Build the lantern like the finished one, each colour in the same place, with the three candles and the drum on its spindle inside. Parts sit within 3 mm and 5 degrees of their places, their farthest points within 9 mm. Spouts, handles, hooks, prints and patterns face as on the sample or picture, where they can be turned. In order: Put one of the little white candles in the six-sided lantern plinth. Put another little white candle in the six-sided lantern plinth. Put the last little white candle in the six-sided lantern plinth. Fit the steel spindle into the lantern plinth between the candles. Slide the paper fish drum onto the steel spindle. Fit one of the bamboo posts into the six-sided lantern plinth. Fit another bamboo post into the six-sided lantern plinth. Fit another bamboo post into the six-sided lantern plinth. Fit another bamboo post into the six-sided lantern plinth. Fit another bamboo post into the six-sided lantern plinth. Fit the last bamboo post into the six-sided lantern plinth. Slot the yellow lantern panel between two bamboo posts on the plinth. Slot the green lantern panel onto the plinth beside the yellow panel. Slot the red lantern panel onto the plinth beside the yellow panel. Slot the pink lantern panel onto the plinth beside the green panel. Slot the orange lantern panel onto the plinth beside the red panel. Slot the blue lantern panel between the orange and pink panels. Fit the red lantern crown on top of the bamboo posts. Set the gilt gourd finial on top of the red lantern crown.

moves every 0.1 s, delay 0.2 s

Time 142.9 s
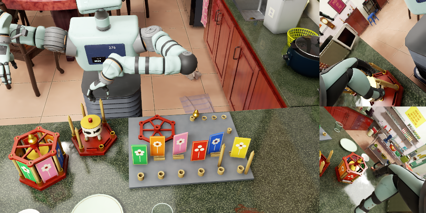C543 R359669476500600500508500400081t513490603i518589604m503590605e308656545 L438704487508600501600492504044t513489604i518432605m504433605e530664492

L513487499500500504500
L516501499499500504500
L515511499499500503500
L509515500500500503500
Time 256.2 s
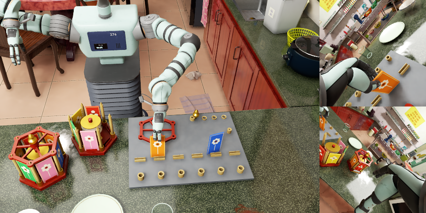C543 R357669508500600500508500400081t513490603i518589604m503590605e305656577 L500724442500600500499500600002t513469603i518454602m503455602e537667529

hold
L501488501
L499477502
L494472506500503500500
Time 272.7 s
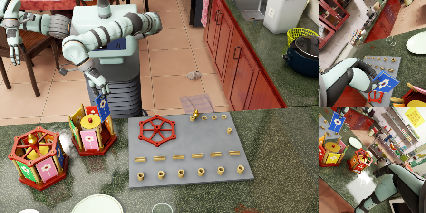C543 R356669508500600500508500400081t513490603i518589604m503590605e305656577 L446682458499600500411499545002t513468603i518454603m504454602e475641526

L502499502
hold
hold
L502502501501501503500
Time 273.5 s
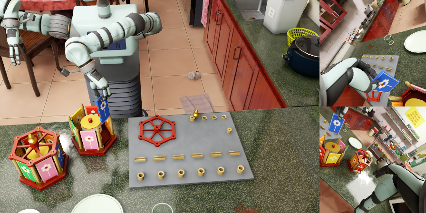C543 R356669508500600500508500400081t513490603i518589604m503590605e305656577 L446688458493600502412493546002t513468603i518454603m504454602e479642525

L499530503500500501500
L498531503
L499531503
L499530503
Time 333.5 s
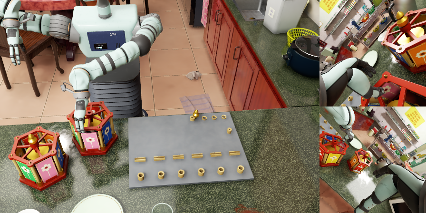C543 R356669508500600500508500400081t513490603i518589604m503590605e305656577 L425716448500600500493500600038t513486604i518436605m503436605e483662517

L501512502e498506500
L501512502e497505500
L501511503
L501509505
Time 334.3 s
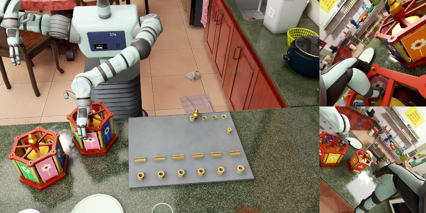C543 R356669508500600500508500400081t513490603i518589604m503590605e305656577 L425724449500600500493500600037t513486604i518436605m503436605e483665517

Lt500491500i500508500m500508500
Lt500487500i500512500m500512500
Lt500488500i500512500m500512500
Lt500498500i499501500m500501500
Lt500496499i499502499m500501499
Lt500497500i500504500m500503500
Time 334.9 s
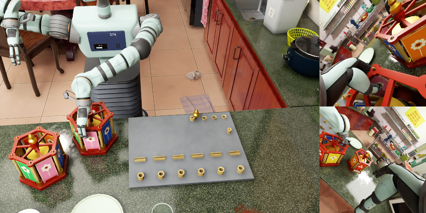C543 R356669508500600500508500400081t513490603i518589604m503590605e305656577 L425724449500600500493500600014t513474605i518447605m503448605e483665517

Lt500497500i500503500m500503500
Lt500498500i500502500
Lt500501500
Lt500497499i500503500m500501500
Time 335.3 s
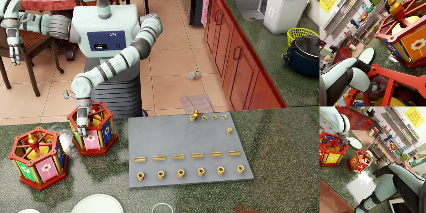C543 R356669508500600500508500400081t513490603i518589604m503590605e305656577 L425724449500600500493500600009t513471604i518449605m503449605e483665517

Lt500499500i500501500m500502500
Lt500497500m500501500
Lt500500501m500501500
hold
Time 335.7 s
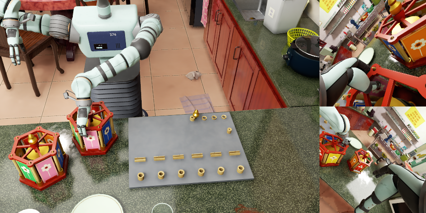C543 R356669508500600500508500400081t513490603i518589604m503590605e305656577 L425724449500600500493500600007t513470604i518451605m503450605e483665517

Lt500504500i500497500m500497500
Lt500510500i500491500m500491500
Lt500511500i500490500m500490500
Lt500508500
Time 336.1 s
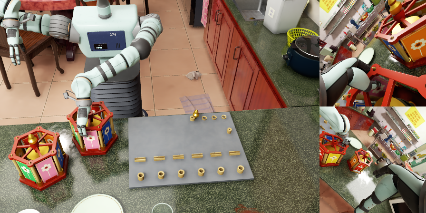C543 R356669508500600500508500400081t513490603i518589604m503590605e305656577 L425724449500600500493500600010t513471605i518449605m503449605e483665517

hold
hold
hold
hold
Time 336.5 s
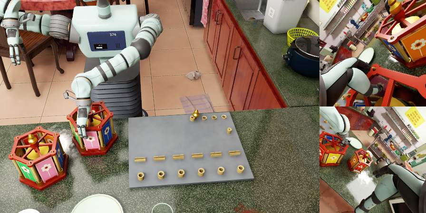C543 R356669508500600500508500400081t513490603i518589604m503590605e305656577 L425724449500600500493500600027t513480605i518441605m503440605e483665517

hold
L501500501t500494500i500503500m500504500
L501501501i500509500m500510500
Lt500494500i500510500m500508500
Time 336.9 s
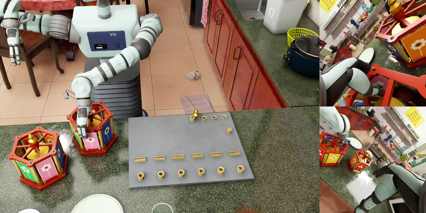C543 R356669508500600500508500400081t513490603i518589604m503590605e305656577 L425724449500600500493500600026t513480605i518441605m503441605e483665517

L501500502t500495500i500504500
Lt500495500i500504500m500503500
L501499502t500497499i500502500
Lt500497499i500503500m500502500
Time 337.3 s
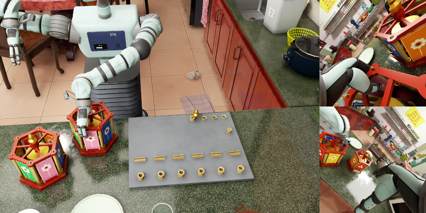C543 R356669508500600500508500400081t513490603i518589604m503590605e305656577 L425725449500600500493500600012t513474605i518449605m503449605e483666517

L501499502i500501500
Lt500497499i500502499m500501499
L501498503t500501500i500501500
Lt500499500i500502500m500501500
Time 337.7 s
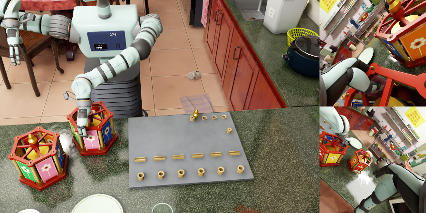C543 R356669508500600500508500400081t513490603i518589604m503590605e305656577 L425725449500600500493500600007t513470604i518451605m503451605e483666516

L501498502
L501498503i500501499
Lt500501501i500498500m500499500
hold
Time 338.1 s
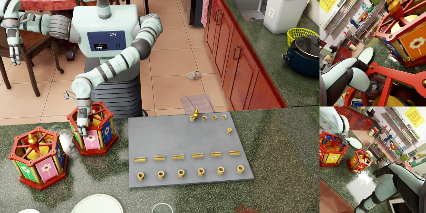C543 R356669508500600500508500400081t513490603i518589604m503590605e305656577 L425725450500600500493500600004t513469604i518453605m503452605e483665516

L501498502
hold
L501499502
hold
L501498502
hold
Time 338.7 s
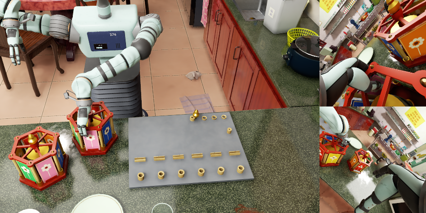C543 R356669508500600500508500400081t513490603i518589604m503590605e305656577 L425725450500600500493500600007t513471605i518451605m503451605e483665516

hold
L501498501
L501498500
L501499499
L501499499
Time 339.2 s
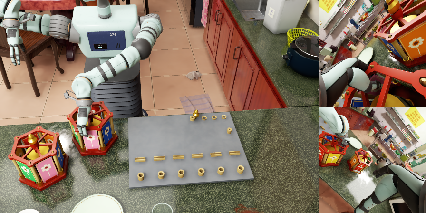C543 R356669508500600500508500400081t513490603i518589604m503590605e305656577 L425725450500600500493500600007t513471605i518451605m503451605e483665516

hold
L501498500
hold
hold
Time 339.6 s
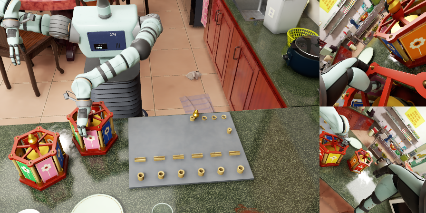C543 R356669508500600500508500400081t513490603i518589604m503590605e305656577 L425725449500600500493500600007t513471605i518451605m503451605e483666516

L501499501
hold
L501498501
hold
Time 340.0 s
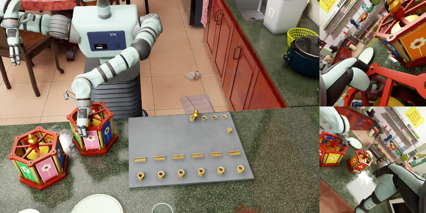C543 R356669508500600500508500400081t513490603i518589604m503590605e305656577 L425725449500600500493500600007t513471605i518451605m503451605e483666516

hold
hold
hold
Lt500501500i500499500m500499500
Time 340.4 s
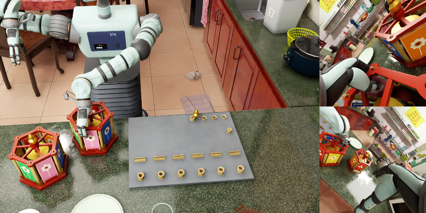C543 R356669508500600500508500400081t513490603i518589604m503590605e305656577 L425725449500600500493500600007t513471605i518451605m503451605e483666516

hold
hold
Lt500502500i500499500m500499500
Lm500499500
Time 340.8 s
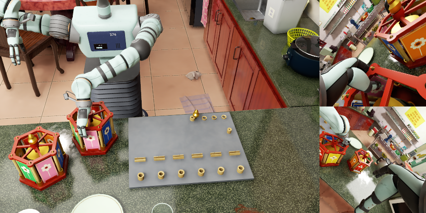C543 R356669508500600500508500400081t513490603i518589604m503590605e305656577 L425725449500600500493500600009t513471605i518450605m503450605e483666516

Li500499500
Lt500502500i500499500m500499500
Lt500502500m500499500
Lt500502500i500499500
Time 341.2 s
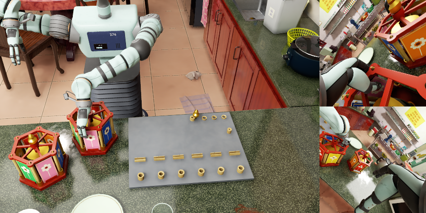C543 R356669508500600500508500400081t513490603i518589604m503590605e305656577 L425725449500600500493500600012t513473605i518449605m503449605e483666516

Lt500502500i500499500m500499500
Lt500502500m500499500
Lt500502500i500499500
Lt500502500i500499500m500499500
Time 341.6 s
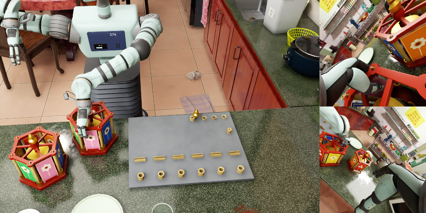C543 R356669508500600500508500400081t513490603i518589604m503590605e305656577 L425725449500600500493500600015t512476605i518448605m503448605e483666516

Lt500502500m500499500
Lt500503500i500494500m500494500
L501497501t500508500i500488500m500488500
L501496501t500508500
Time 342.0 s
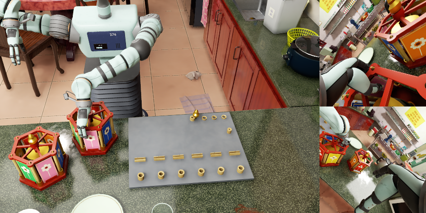C543 R356669508500600500508500400081t513490603i518589604m503590605e305656577 L425725449500600500493500600018t512478605i518447605m503447605e483666516

L501495502
L501494502
L501494501
L501493501
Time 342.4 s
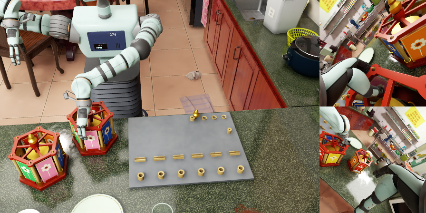C543 R356669508500600500508500400081t513490603i518589604m503590605e305656577 L425724449500600500493500600037t512485605i518436605m503436605e483665517

L501492502
L502490502
L502488501
L501486501
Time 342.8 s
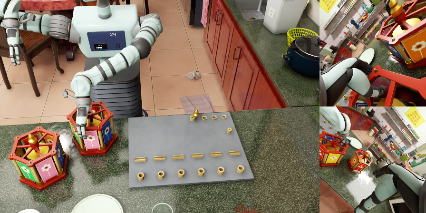C543 R356669508500600500508500400081t513490603i518589604m503590605e305656577 L425721449500600500493500600038t512486605i518435605m503435605e483664517

L501484501
L501484502
L501486502
L501489502
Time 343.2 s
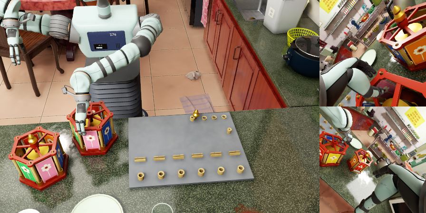C543 R356669508500600500508500400081t513490603i518589604m503590605e305656577 L425716449500600500493500600038t512486605i518435605m503435605e483661517

hold
L501498501
hold
hold
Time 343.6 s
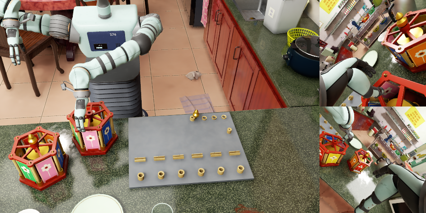C543 R356669508500600500508500400081t513490603i518589604m503590605e305656577 L425713449500600500493500600038t512486605i518435605m503435605e483660518

L502491502t501503500i500497500m500497500
L504485503
L515486508499498500500
L527489512499495500500
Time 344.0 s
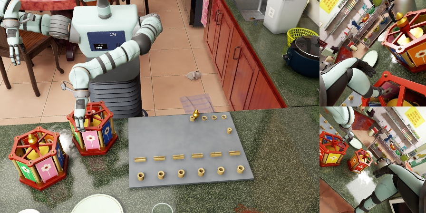C543 R356669508500600500508500400081t513490603i518589604m503590605e305656577 L425710449500600500493500600042t513488605i518433605m503433605e484658518

L538494516500493501500e533483504
L545498519501492501500
L548501521501491500500
L548504521501490500500
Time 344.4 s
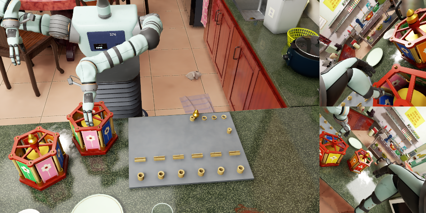C543 R356669508500600500508500400081t513490603i518589604m503590605e305656577 L438707454499600499485501599043t513488605i518433605m503432605e500650520

L547504520501489500500
L548505520501489499500
L548506521501489499500
L547506521501488500500
